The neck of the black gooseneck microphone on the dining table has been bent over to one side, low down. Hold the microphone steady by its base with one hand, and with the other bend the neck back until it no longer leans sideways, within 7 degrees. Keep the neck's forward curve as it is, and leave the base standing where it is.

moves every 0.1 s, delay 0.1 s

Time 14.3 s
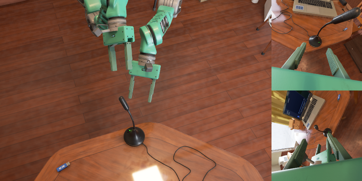C554 R486691407509564424427556538065e455724509 L502726399484567428402500522065e538716529

hold
hold
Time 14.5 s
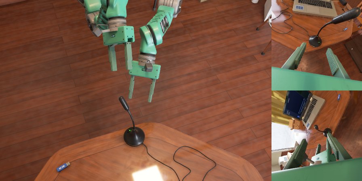C554 R486691406509564424427556538065e455724509 L502726399484567428402500522065e538716529

hold
hold
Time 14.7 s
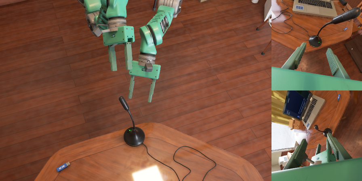C554 R486691406509564424427556538065e455724509 L502726399484567428402500522065e538716529

done
